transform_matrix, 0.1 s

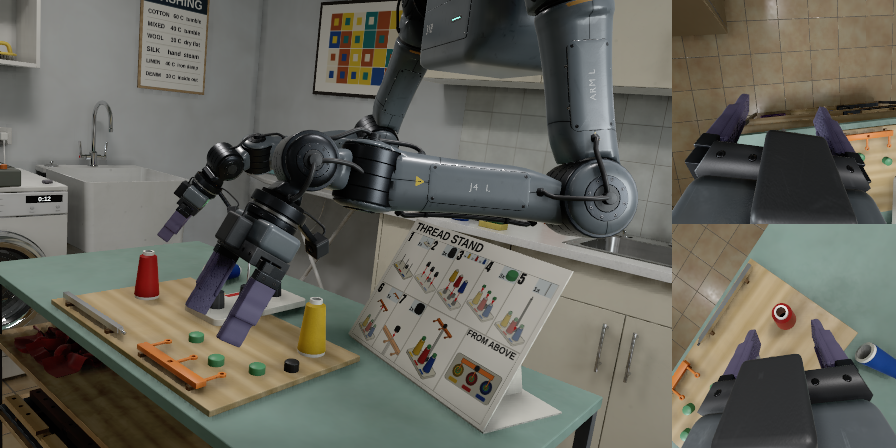R 553 -377 974, 56 -7 -83, -12 -99 0, 74. L 427 333 1037, 44 19 -88, 39 -92 0, 94. Base. Camera 419 979 1280, -18 -97 -19, -98 16 10
right matrix: 0.821 -0.124 0.557 0.553 -0.104 -0.992 -0.068 -0.377 0.561 -0.002 -0.828 0.974; gripper: 0.074
left matrix: 0.808 0.390 0.441 0.427 0.344 -0.921 0.185 0.333 0.479 0.002 -0.878 1.037; gripper: 0.094
base: 0.000 0.000 0.000

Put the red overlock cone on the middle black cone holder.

right matrix: 0.820 -0.125 0.558 0.578 -0.104 -0.992 -0.069 -0.376 0.562 -0.002 -0.827 0.965
left matrix: 0.808 0.390 0.441 0.427 0.344 -0.921 0.184 0.333 0.478 0.003 -0.879 1.037
